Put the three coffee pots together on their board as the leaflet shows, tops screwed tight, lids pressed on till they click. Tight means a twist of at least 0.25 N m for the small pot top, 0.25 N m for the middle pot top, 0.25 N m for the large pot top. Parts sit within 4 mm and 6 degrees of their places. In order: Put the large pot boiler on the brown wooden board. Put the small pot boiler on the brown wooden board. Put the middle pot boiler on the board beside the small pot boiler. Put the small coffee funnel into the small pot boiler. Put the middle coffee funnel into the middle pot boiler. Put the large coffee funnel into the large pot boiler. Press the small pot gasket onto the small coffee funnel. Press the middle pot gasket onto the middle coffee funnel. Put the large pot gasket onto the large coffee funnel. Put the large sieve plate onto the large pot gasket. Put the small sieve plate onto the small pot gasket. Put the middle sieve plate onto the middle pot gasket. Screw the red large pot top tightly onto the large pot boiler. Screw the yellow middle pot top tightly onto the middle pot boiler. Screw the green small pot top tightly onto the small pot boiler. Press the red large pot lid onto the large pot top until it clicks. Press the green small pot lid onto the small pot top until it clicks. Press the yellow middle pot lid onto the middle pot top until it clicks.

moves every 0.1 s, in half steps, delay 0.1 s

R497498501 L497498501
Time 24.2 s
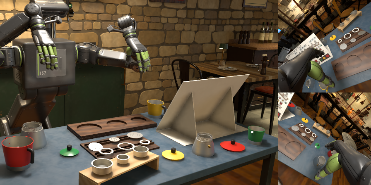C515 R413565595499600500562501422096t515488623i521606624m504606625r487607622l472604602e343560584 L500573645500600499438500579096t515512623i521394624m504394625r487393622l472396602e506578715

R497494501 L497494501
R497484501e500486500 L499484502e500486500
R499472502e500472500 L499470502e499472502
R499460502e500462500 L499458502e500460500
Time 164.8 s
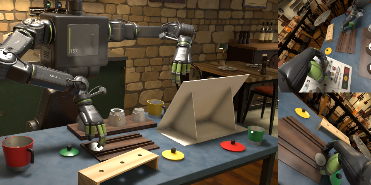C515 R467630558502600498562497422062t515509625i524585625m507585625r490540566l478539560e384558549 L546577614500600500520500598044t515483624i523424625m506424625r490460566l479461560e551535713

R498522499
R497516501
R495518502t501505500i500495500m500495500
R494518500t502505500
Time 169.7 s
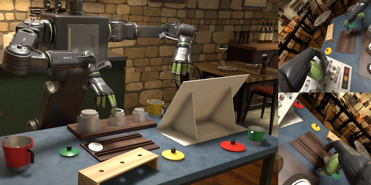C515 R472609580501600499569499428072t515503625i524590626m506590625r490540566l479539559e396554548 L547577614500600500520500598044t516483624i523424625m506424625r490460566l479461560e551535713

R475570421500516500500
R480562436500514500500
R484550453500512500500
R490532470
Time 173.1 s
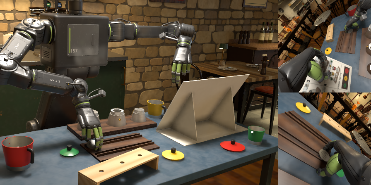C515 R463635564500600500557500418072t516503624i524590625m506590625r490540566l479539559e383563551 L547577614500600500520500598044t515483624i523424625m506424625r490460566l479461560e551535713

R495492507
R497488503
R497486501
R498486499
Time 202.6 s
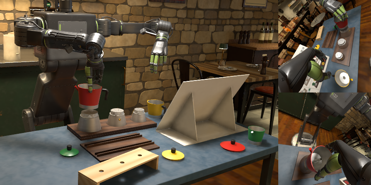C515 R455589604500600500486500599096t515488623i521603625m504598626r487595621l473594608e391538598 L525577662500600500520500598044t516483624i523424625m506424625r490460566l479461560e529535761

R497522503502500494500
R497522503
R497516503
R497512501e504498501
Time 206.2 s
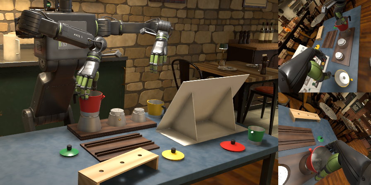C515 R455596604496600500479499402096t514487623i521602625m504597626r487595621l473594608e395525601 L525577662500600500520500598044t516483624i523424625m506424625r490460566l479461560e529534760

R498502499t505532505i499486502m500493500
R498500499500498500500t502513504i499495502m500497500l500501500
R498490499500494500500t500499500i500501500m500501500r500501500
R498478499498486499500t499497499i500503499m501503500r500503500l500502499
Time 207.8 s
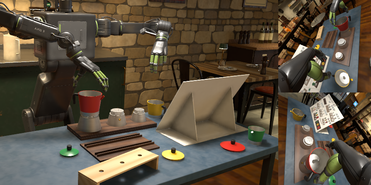C515 R455590605500600498600500502096t515481619i521610622m504614621r487614618l472611597e358520596 L525577662500600500520500598044t516483624i523424625m506424625r490460566l479461560e529535761

R497498501500434500500e498572488
R497500501500426500500e515592489
R497502501502420501500e535588494 Le500498500
R497504503502410501500
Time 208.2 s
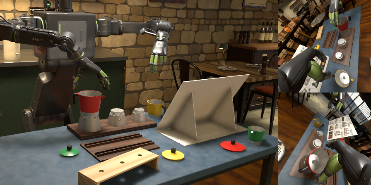C515 R455590604501600499589500546096t515481619i521610622m504614621r487614618l472611597e359533594 L525577662500600500520500598044t516483624i523424625m506424625r490460566l479461560e529534761

R499508504499398502500
R500514504500396500500
R500528504499404502500
R499528502499428502500
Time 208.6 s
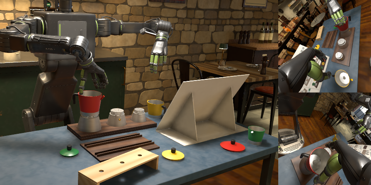C515 R455593605501600501534499594096t515481619i521610622m504614621r487614618l472611597e375543595 L525577662500600500520500598044t516483624i523424625m506424625r490460566l479461560e529534761

R497520501497458501500t500501501m500499501r500498501l500499500
R496512500497482501500t500512505i500484503m500488504r500488504l500491506
Rr500488504l500490506
R496498499498502499500t500511504i500486502m500488503r500489503l500490506
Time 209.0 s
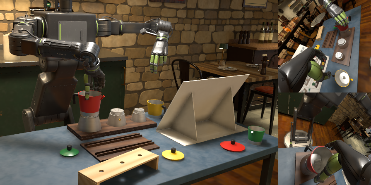C515 R455597605500600500507500600096t515486622i520599625m504605625r487605621l472604602e385546597 L525577662500600500520500598044t516483624i523424625m506424625r490460566l479461560e529534761

R497498501500504500500t500497499i501501500m500489501r500493501l500493504
R497500501500512500500t500505501i500496501m500498500r500492500l500494503e490496498
R497504501500524500500t501517503i500488502m500498500
R497504501500548500500t502531504i499482501m500496500
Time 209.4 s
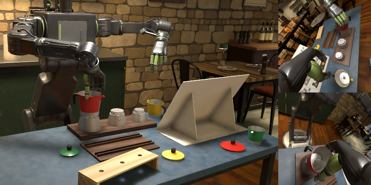C515 R455597605500600500514500599096t514486622i521598625m504598625r487596622l472597606e384545597 L525577662500600500520500598044t516483624i523424625m506424625r490460566l479461560e529534761

R497504501501574498500t502531504i499481502e433502489
R497504501501590498500t502534504i499473499m500487499r500495500l500496502
R499504502501598498500t502536505i499472500r500493500l501494503
R499504502503596499500t503536505m500488500e430486498
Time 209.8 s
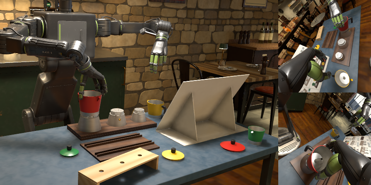C515 R456598605499600499572501570094t514487622i521596625m504596625r487592621l472593608e367544594 L525577662500600500520500598044t516483624i523424625m506424625r490460566l479461560e529534761

R498502499503586499500t504538505i499475500m500490500e449468499
R498504499501578496500
R497504501501572496500
R497504501501568496500e487472501
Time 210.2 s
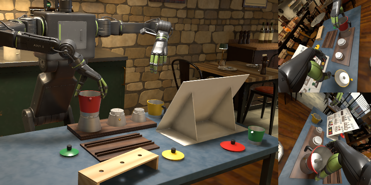C515 R456598604498600499597502523095t514486622i521596625m504596625r487590621l473588610e360538594 L525577662500600500520500598044t516483624i523424625m506424625r490460566l479461560e529534761

R497504501501566496500
R497504503501570496500
R497504501500576496500
R497504501498580495500e533512498
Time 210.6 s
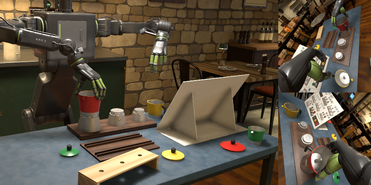C515 R456598604498600500596502472095t514486622i521596625m504596625r487590621l473588610e359534594 L525577662500600500520500598044t516483624i523424625m506424625r490460566l479461560e529534761

R497504501499590497500t505539505i498476500m501491500 Le501504498
R498504499499600497500e574514499
R497504501497602497500
R497504501497602497500e593514511
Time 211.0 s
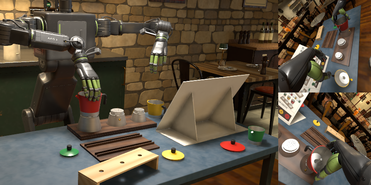C515 R455598604499600502556502417095t516486623i520596625m504596625r487590621l473588610e369536594 L525577662500600500520500598044t516483624i523424625m506424625r490460566l479461560e529535761

R497504501496598499500
R497504503496588500500e581502517
R497504501496564500500t502538505e562488516
R497504501496540500500e540482513
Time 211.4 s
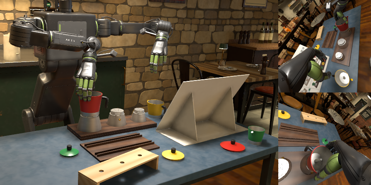C515 R455598604500600502487501401095t516486623i520596625m504596625r487590621l473588610e389537598 L525577662500600500520500598044t516483624i523424625m506424625r490460566l479461560e529535760

hold
R497504501497506501500
hold
hold
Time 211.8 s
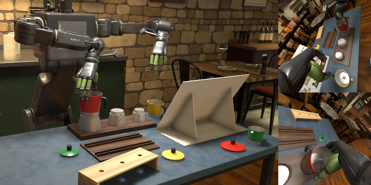C515 R455598604500600501479501402095t515486622i520596625m504596625r487590621l473588610e391535598 L525577662500600500520500598044t516483624i523424625m506424625r490460566l479461560e529535760

hold
R498502499t501524505i499484501m501494500r501498500e507492503
R498498499496496499500t500506502i500496501m500499500r500499500l500501500e502486501
R497488501496492499500t500499499i500502500m500502500r500502500e503472503
R497476501497486501500t500496498i500504500m500504500r500504500l500503499
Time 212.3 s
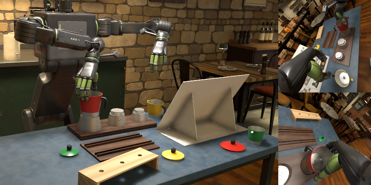C515 R455598604500600501481501402096t516485622i521597625m503596625r487590621l473588609e391532598 L525577662500600500520500598044t516483624i523424625m506424625r490460566l479461560e529534761

R497464501497460501500t499494496i500507500m500509500r500510500l500508497
R497464501498430499500t499489493i500518494m500517496r501519497l499521489
R495476502500408500500t500494497m501517495r501518496
R496488500500396500500t501501500i500508496m501509496r501514496
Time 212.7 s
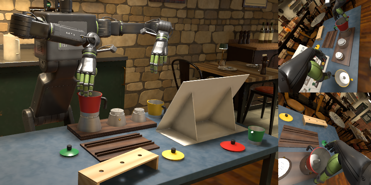C515 R455592604500600500510500401096t515479619i521607624m503606625r487601621l473597606e384528597 L525577662500600500520500598044t516483624i523424625m506424625r490460566l479461560e529535761

R496496500500392500500t500505502i501502498m500502499r500506498l499506496
R497500501500392500500t500503501m500498500e407502496
R497500501501404498500t500501500i501502498
R497498501501416498500t500500499i500503498
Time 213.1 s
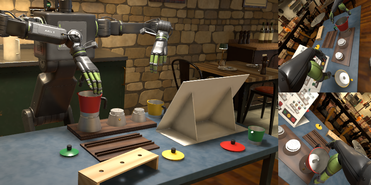C515 R455591604499600500578501438096t515480619i521610622m504615621r487614618l472610598e364528595 L525577662500600500520500598044t516483624i523424625m506424625r490460566l479461560e529535761

R497498501501422498500t500501500i500503497
R497498501501428498500
R498498499500430500500
R500498500500430500500i500502499
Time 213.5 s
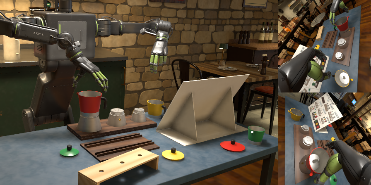C515 R455591604499600500600501500096t515481619i521612620m504614621r487614618l472611598e357529595 L525577662500600500520500598044t516483624i523424625m506424625r490460566l479461560e529534761

R499498502500426500500t500499500e522560494
R497500503500418500500e534586496
R495504502502410501500 L497498501
R497506501500400500500
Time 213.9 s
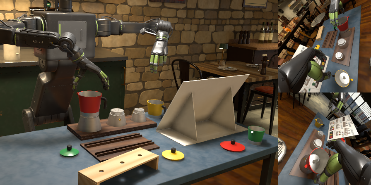C515 R455591605500600500583500555096t515480619i521613620m504614621r487614618l472611598e364542594 L525577662500600500520500598044t516483624i523424625m506424625r490460566l479461560e529534761

R499510502500396500500
R499522504500400500500
R499530504500416500500
R499524502497446501500
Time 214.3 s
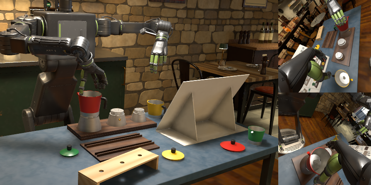C515 R455594605501600501532499595096t515480619i521613620m504614621r487614618l472611598e378546596 L525577662500600500520500598044t516483624i523424625m506424625r490460566l479461560e529534761

R496516500497474501500t500506504i500491505m500492505r500492504l501489507e530492505
Rt500511505i500488505m500488504r500488504l501486508e513490501
Rt500512505i500486504m500488503r500488503
R498498499500502500500t500508502i500487502m500488501r500490501l500494503
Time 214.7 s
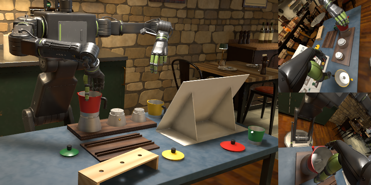C515 R455598605500600500506500600096t515485622i521605625m504605625r487605621l473600605e385546597 L525577662500600500520500598044t516483624i523424625m506424625r490460566l479461560e529535761

R500500500500508500500t500503501i500499500m500500501r500495500l500501500
R499502502500520500500t501515504i499496502m500499501
R497504501500538500500t501528504i499490503m500497500
R497504501500564500500t501534504i499483504m500493500
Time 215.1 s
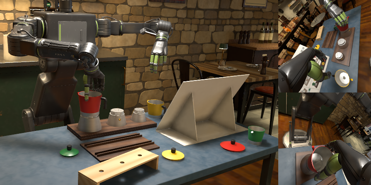C515 R455598605500600500517500599096t515487623i521604625m504601626r487598621l472599605e381546596 L525577662500600500520500598044t516483624i523424625m506424625r490460566l479461560e529535761

R499506502500586500500i499481504e425500490
R499506502500596500500t501535504i499475503m500488500r500495500l500496502
R500506500500598500500
R502506501501590498500
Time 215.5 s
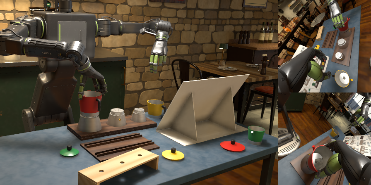C515 R455598604499600500566501575096t515490624i522604625m504600626r487597621l473598606e369546595 L525577662500600500520500598044t516483624i523424625m506424625r490460566l479461560e529535761

R501506498499584497500i498479502e452478501
R501506498499580497500
R499506497501576498500
R499506497501574498500
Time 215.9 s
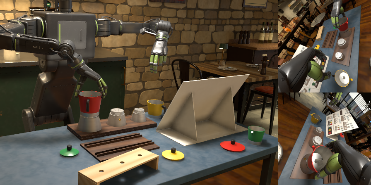C515 R455598605499600499598501521096t516488623i522599625m504598626r487594621l472595607e358541595 L525577662500600500520500598044t516483624i523424625m506424625r490460566l479461560e529534760

R499506497501576498500
R499506497499580497500
R499506497499586497500
R498506495499594497500
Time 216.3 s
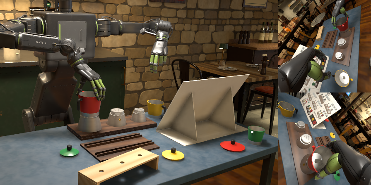C515 R456598604499600500590501457096t516488623i522599625m504598626r487594621l472595607e361542594 L525577662500600500520500598044t516483624i523424625m506424625r490460566l479461560e529534760

R498506495499600497500
R497506497499604497500
R495506496498602499500t499537504i498482502m501491500e592520512
R495506496498598499500e588512515
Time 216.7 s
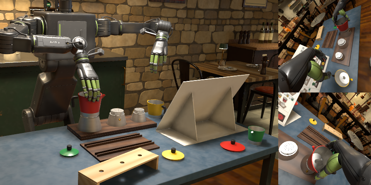C515 R456598604500600502537502407096t515488623i522599625m504598625r487594621l472595607e378546596 L525577662500600500520500598044t516483624i523424625m506424625r490460566l479461560e529534760

R494506498496588500500r500496501e578492515
R494506498496564500500e561482515
R494504498497538501500t502536504m501489500r501495501e537484510
R494504500497518501500
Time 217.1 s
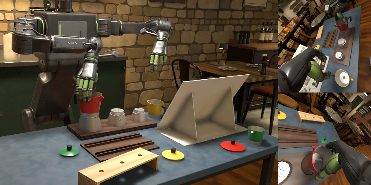C515 R456598604500600501486501401095t513488623i521599625m504598625r487594622l472595607e389544598 L525577662500600500520500598044t516483624i523424625m506424625r490460566l479461560e529534760

hold
hold
hold
R496502499497498501500t502530504i498485502m501491500r500497500e502490501
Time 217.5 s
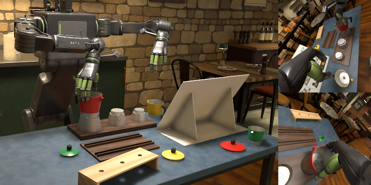C515 R455598604500600501478501402095t514488623i521599625m504598625r487593622l472595607e391543598 L525577662500600500520500598044t516483624i523424625m506424625r490460566l479461560e529534760

R496500499497496501500t501512503i499494501m500496500r500499500e503482499 Le501500496
R496488499497494501500t500499500i500501500m500501500r500501500l500501500e497480497
R496476500498486499500t499498498i500503500m500503500r500503500l500502499
R496464500496460499500t498495497i500504500m500505500r500505500l500504498
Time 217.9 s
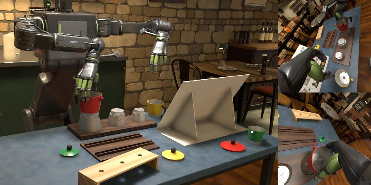C515 R455597604500600501482501402096t516486623i521601625m503599625r487594622l472595607e390539598 L525577662500600500520500598044t516483624i523424625m506424625r490460566l479461560e529535761

R497464501498430499500t499490494i500514494m500514496r500519496l500513493
R495478502499406502500t500492496i500511495m500514496e417478482
R495488502500394500500t501498499i500508496m501510496r500514496e404482486
R497496501500390500500t502502501i500502499l500504497e400492493 Le501496496
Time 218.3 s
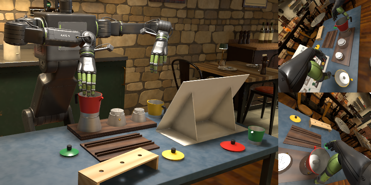C515 R455591604499600500538500408096t515478618i521613620m503613622r487611619l473606601e373534594 L525577662500600500520500598044t516483624i523424625m506424625r490460566l479461560e529534761

R497500501500390500500t502502501l499504497
R497500503500400500500
R499494504501412498500t499500500m500499500l499505496e454494503
R499498502503420499500l499504497 Le500500500
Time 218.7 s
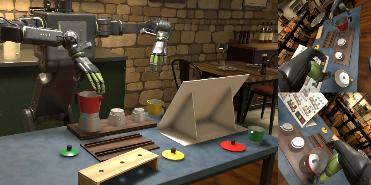C515 R455591604499600499592501461096t517481619i521614620m504614621r487614618l472608600e358534595 L525577662500600500520500598044t516483624i523424625m506424625r490460566l479461560e529534761

R498500499503424499500
R497502501501426498500
R499496502501424498500
R499498502500420500500e533554498
